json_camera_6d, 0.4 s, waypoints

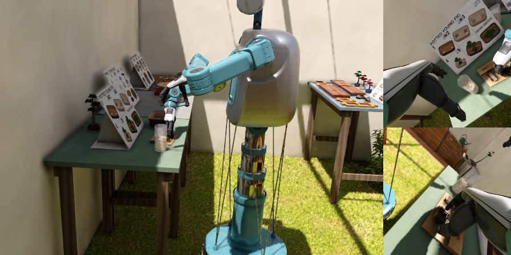R -113 34 2050, -4 96 28, -14 27 -95, 29, tips 15 16 124, 15 77 125, 6 44 74. L -78 -112 1793, -4 95 30, 100 5 -4, 96, tips 15 12 123, 21 -106 124, 4 -106 125. Base. Camera 678, 4 -95 -30
{"right": {"position": [-0.113, 0.034, 2.050], "rotation": [0.989, 0.078, -0.126, -0.143, 0.269, -0.952], "gripper": 0.029, "thumb": [0.015, 0.016, 0.124], "index": [0.015, 0.077, 0.125], "middle": [0.006, 0.044, 0.074]}, "left": {"position": [-0.078, -0.112, 1.793], "rotation": [0.051, -0.298, 0.953, 0.998, 0.050, -0.038], "gripper": 0.096, "thumb": [0.015, 0.012, 0.123], "index": [0.021, -0.106, 0.124], "middle": [0.004, -0.106, 0.125]}, "base": [0.000, 0.000, 0.000]}

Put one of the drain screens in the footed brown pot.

{"right": {"position": [-0.113, 0.034, 2.050], "rotation": [0.989, 0.078, -0.127, -0.143, 0.270, -0.952], "gripper": 0.020, "thumb": [0.016, 0.024, 0.124], "index": [0.015, 0.070, 0.125], "middle": [0.006, 0.044, 0.075]}, "left": {"position": [-0.078, -0.112, 1.793], "rotation": [0.051, -0.298, 0.953, 0.998, 0.050, -0.038], "gripper": 0.096, "thumb": [0.015, 0.012, 0.123], "index": [0.021, -0.106, 0.124], "middle": [0.004, -0.106, 0.125]}, "base": [0.000, 0.000, 0.000]}
